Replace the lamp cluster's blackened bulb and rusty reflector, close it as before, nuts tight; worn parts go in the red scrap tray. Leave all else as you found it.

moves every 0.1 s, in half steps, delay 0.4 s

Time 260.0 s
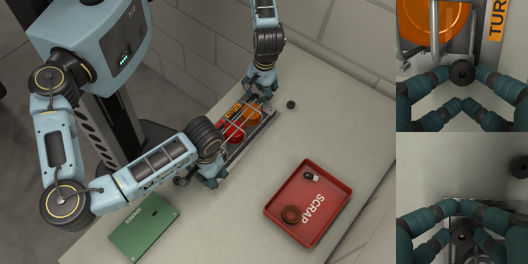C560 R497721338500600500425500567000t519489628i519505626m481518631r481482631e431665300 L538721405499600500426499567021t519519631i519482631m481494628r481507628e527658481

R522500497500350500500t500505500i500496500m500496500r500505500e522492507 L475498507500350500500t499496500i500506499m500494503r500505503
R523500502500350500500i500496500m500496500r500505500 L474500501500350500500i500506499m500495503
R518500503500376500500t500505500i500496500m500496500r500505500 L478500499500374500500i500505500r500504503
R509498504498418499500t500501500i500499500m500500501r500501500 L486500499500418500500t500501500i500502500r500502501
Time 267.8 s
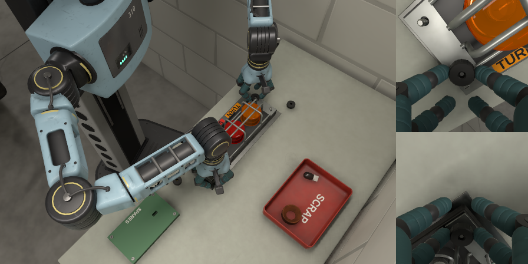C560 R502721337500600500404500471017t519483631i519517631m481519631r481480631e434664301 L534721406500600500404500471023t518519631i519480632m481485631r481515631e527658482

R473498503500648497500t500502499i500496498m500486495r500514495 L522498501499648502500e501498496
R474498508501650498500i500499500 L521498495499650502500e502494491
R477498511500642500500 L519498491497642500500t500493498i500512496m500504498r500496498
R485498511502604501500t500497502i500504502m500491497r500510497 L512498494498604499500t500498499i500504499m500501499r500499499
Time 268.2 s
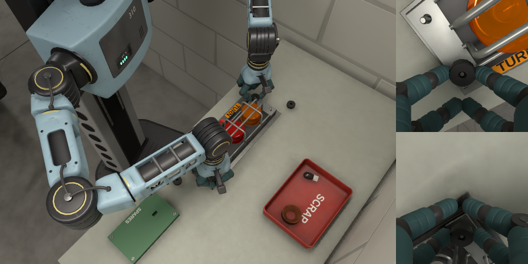C560 R501721336500600500401500484001t519490628i519507627m481518631r481481631e434664301 L534721406500600500401500484020t518518630i519482631m481494628r481507628e527659482

R491498506502554501500t500492503i500511504m500499499r500502499 L507498498498554499500t500501500i500499500m500499500r500501500
R501498498500476500500t500489503i500516504m500504500r500497500 L495498504501478498500t500503500i500497500m500497500r500503500
R510498493500412500500t500491502i500514503m500505500r500497500 L486498509500412500500t500504500i500496500m500496500r500504500
R519498491500368500500r500497501 L479498512500368500500e500496507
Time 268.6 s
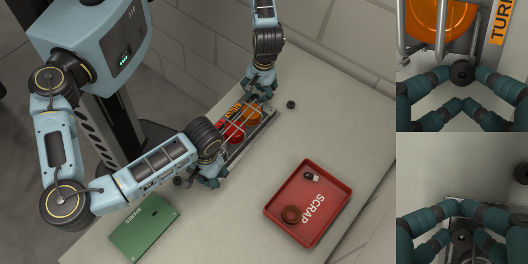C560 R497721337500600500421501562000t519490628i519505626m481518631r481481631e431665300 L538721405500600500421500562020t518519631i519482631m481494628r481507628e527658481

R521498495500352500500t500504500i500497500m500496500r500504500 L476500509500352500500t500496500i500505500m500494503r500506503
R523500499500350500500i500496500m500496500 L475500504500350500500t500496500i500505500
R520500503498358499500t500505500m500496500r500506500e524490508 L476500499500358500500t500496501i500505500m500496503
R514500505498398499500t500501500i500500501m500499500r500502499e516490505 L483500500500398500500t500500501i500502499m500498501
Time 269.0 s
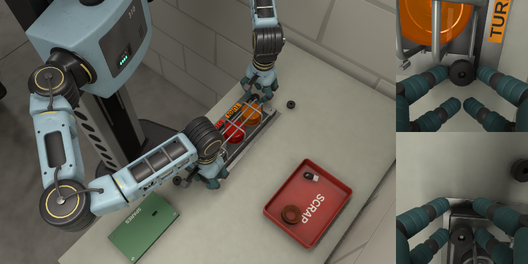C560 R498721337500600500414500550024t519479631i519520630m481521631r481478631e431665300 L537721406500600500414500551028t519522631i519478631m481491628r481510628e527659481

R506498505t500502499i500496499m500494499r500507498e512492504 L490498500500444500500t500497498i500508497m500505498r500495498
R500498503500480500500t500506498i500491497m500489497r500512496e506498502 Lt500493497i500513495m500511496r500489496
Rt500508497i500487495m500486495r500515495 Lt500491496i500515494m500513495r500487495
Ri500490496 Lm500509496r500491496
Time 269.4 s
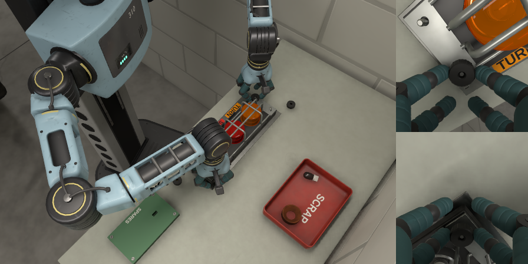C560 R502721336500600500404500471017t519484631i519517631m481519631r481481631e434665301 L534721406500600500404500471023t518519631i519480632m481486631r481515630e527659483

Lt500491497i500515495m500506498r500494498
Rt500500499i500498499r500514494
Ri500499500
hold
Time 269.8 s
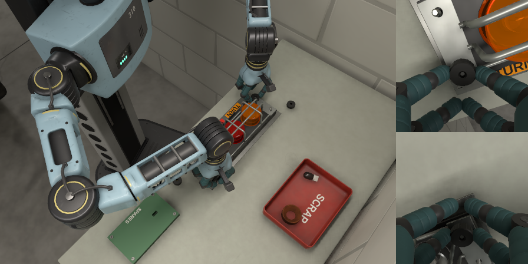C560 R503721337500600500410500456001t519490629i519508628m481518631r481482631e435664301 L533721406500600500410500456020t518519630i519482631m481494628r481506628e527659482

Rr500514495 L496496502
Rt500501500
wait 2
R490498500500546500500 L505496504500546500500
R482498497500592500500 L512496504500592500500
R476498499500632500500 L518496503500632500500e501498496
R473498503500646500500 L520498500498646499500e501496496
R474498508500650500500 L521498495497650500500e502492487
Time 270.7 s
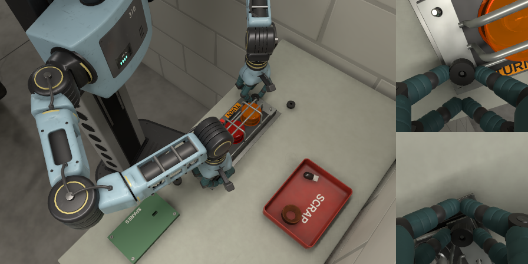C560 R503721337500600500410500456000t519491628i519506627m481518631r481482631e435664301 L533721406500600500410500457020t518518630i519482631m481494628r481506628e527659482

R477498511500642500500 L519496491499642502500t500493498i500512496m500504498r500496498e501498488
R483498510500604500500t500497501i500504501m500491497r500510497 L513496492500606500500t500498499i500504499m500501499r500499499e501502488
R491498506500552500500t500491502i500511503m500499499r500502499 L505496496500554500500t500501500i500499500m500499500r500501500e502500491
R501498498500476500500t500488503i500516504m500504500r500497500 L495498504498478499500t500503500i500497500m500497500r500503500
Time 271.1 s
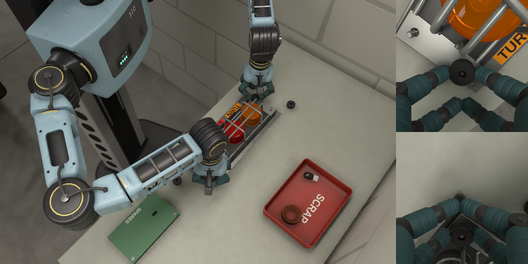C560 R500721336500600500401500515000t519491628i519506627m481518631r481482631e432664300 L536721406500600500401500516020t518518630i519482631m481494628r481506628e527659482

R510498493500412500500t500490502m500504500r500496500 L486498509500412500500t500504500i500496500m500496500r500504500
R518498493500370500500m500504500 L479500512500368500500
R521498495500352500500t500504500i500496500m500496500r500504500 L476500509500350500500t500497501i500505500m500494503r500506503e500498507
R523500499500350500500t500504500i500496500m500496500 L475500504501348498500t500496501
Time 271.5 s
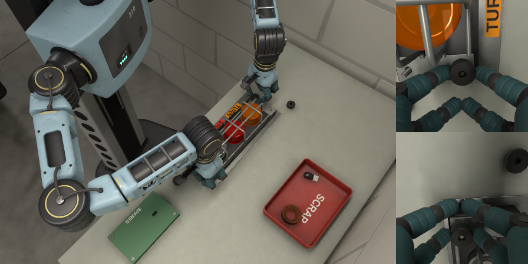C560 R497721338500600500430500572005t519488629i519509628m481518631r481481631e430665300 L538721405500600500431500572022t519520630i519481631m481493628r481507628e527658481

R520500503500358500500t500504500i500495500m500496500r500505500 L476498499501358498500t500496500
R514498505500396500500t500499500i500499500m500499500r500502499 L481498499500396500500t500499500i500502500
R506498505498446499500t500502499i500496498m500495498r500506498 L490498500500448500500t500496498i500507497m500505498r500495498
R494498501498522499500t500506498i500491496m500489496r500511496 L502498504500524500500t500493498i500513495m500511496r500489496
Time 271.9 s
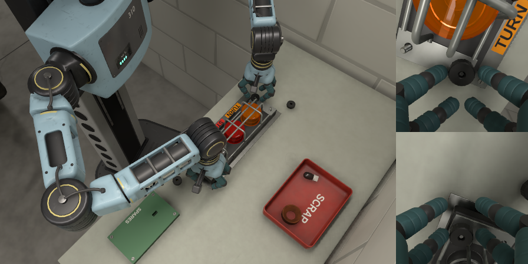C560 R499721337500600500402500521024t519479631i519520631m481522631r481478631e432665300 L536721406500600500402500521027t519522631i519479631m481489629r481511629e527659482

R484498498500588497500t500508497i500488495m500486495r500516494e488498496 L511498505500588500500t500490496i500517493m500514494r500486494
R476498499501632498500t500506498m500486495e482498494 L518498503499632502500t500491497r500490496
R473498503500648500500e480498493 L522498501499648502500t500490497m500507497r500493497
R474498508500650500500i500498500r500514495e488498496 L521498495500650500500
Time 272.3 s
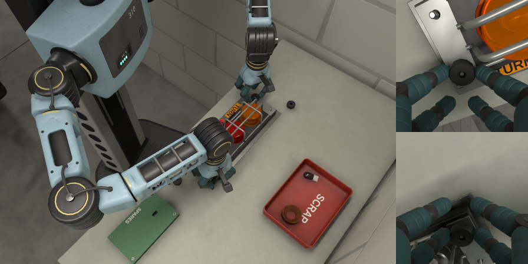C560 R502721337499600500409499458017t519482630i519516630m481519631r481480631e435665301 L533721406500600500409500458022t518519631i519481632m481486631r481514631e527659482

R477498511500642500500e490504497 L518498493498642499500t500493498i500512496m500505498r500495498
R485498511500604500500t500497501i500504502m500491497r500510497e494504498 L512498494498604499500t500498499i500504499m500502499r500498499
R491498506500554500500t500492502i500511503m500498499r500502499 L505498496500554500500t500501500i500499500m500499500r500501500
R501498498500478500500t500489503i500516504m500504500r500497500 L495498504500478500500t500503500i500497500m500497500r500503500
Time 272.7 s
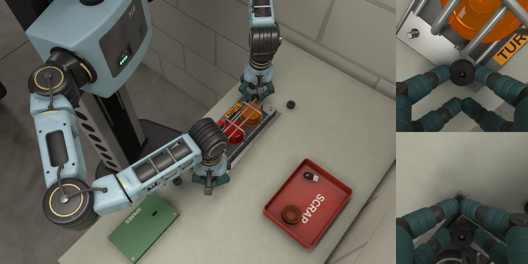C560 R500721336500600500401500515000t519490628i519505626m481518630r481482631e432665300 L536721406500600500401500516020t519518630i519482631m481494628r481506628e527659482

R510498493500412500500t500491502i500514503r500496500 L487498511500412500500t500504500i500496500m500496500r500504500
R518498493500368500500m500504501 L479498512500368500500e499498512
R521498495500350500500t500504501i500497501m500497501r500504501 L476500509500352500500t500496501i500506500m500494503r500506503e500494507
R523500499500350500500t500504500i500496500r500504500 L475500504500350500500t500496501i500506500
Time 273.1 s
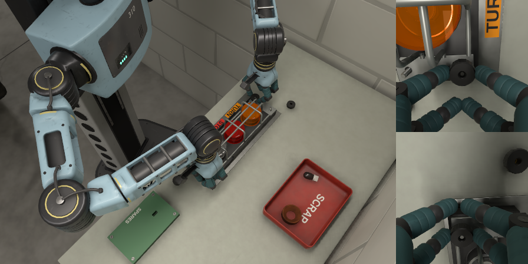C560 R497721338500600500430501572005t519487629i519508628m481518630r481481631e430665300 L538721405500600500430500572022t519519631i519481631m481493628r481507628e527659481

R520500503500358500500t500505500i500496500m500495500r500505500 L477500501500358500500t500495500
R514498505500396500500t500501499m500498499r500503499 L481500499500396500500t500498499i500504498m500501500r500500501
R506498505498446499500t500504498i500494498m500493497r500508497 L490500500500446500500t500494498i500510497m500507498r500494498
R493498502498524499500t500507497i500490496m500488495r500513495e498494499 L500498503500522500500t500491496i500515494m500512495r500488495
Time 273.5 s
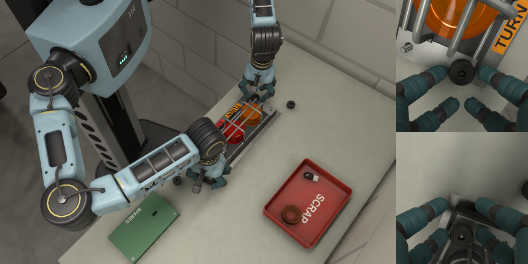C560 R499721337500600500402500521024t519479631i519520631m481522631r481478631e432665300 L536721406500600500402500521027t519522631i519479631m481489629r481511629e527658482

R484498498498588499500t500508497i500488495m500485494r500516494 L511498505500588500500t500490496i500517493m500512494r500487494
R476498499500632500500 L518498506500632500500t500490497i500517494m500509496
R473498503500648500500m500486495 L522498501500650500500r500493497e501498496
R474498508500650500500 L521498495500650500500e502494487
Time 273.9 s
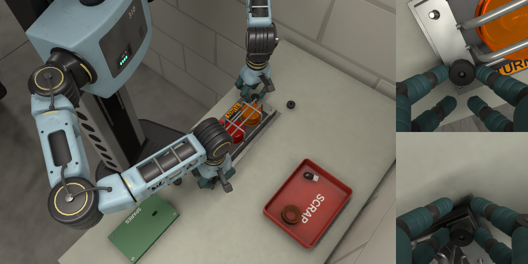C560 R502721337500600500409500458015t519484630i519516630m481519631r481480631e435665301 L533721406500600500409500458022t519519631i519481631m481488630r481513631e527659482

R477498511500642500500i500499500 L519498491500642500500t500492498i500513496m500505498r500495498
R485498511500604500500t500497501i500503501m500491497r500510496 L512498494500604500500t500497499i500504499m500502499r500498499
R492498507502554501500t500491502i500511503m500498499r500502499 L507498498500554500500t500501500i500499500m500499500r500501500
R503498500502476501500t500487503i500516504m500504500r500497500 L496498505498478499500t500503500i500497500m500497500r500503500
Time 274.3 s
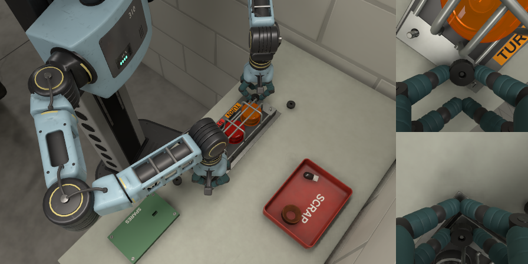C560 R500721336500600500401500515000t519491628i519505626m481518630r481481631e432665300 L536721406500600500401500516020t519518631i519482631m481494628r481506628e527659482

R510498493500412500500m500504501r500496501 L487500511498412499500t500504500i500496500m500495500r500504500
R518498493500368500500m500504500r500497500e515492503 L479500512500368500500m500496500r500504500e496500512
R521498495500352500500t500503500i500497501m500496500r500504500 L476500509500352500500t500495500i500506500m500494503r500506503e499498504
R523498499500350500500i500497501 L475498504500350500500t500495500i500506500m500495503e500494500
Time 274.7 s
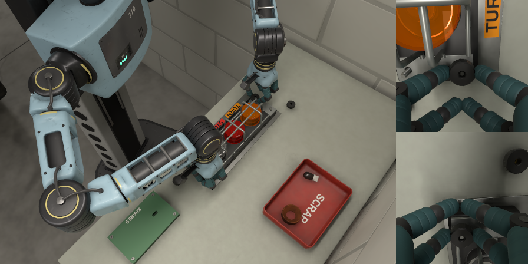C560 R497721338500600500430501572004t519488629i519508627m481518631r481481631e430666300 L538721405500600501431500572022t519519631i519481632m481493628r481507628e527658480

R520498503500358500500t500504500i500496500r500505500 L476498499500358500500t500495500i500506499
R514498505498396499500t500504501i500497500m500501500r500499500 L481498499500396500500t500498499m500501500r500499500
R505500504498446499500t500501499i500496498m500495498r500505498 L490500500500446500500t500494498i500510496m500507497r500493497
R493500500498524499500t500504498i500491496m500490496r500511496 L502500501500522500500t500491497i500516494m500513495r500487495
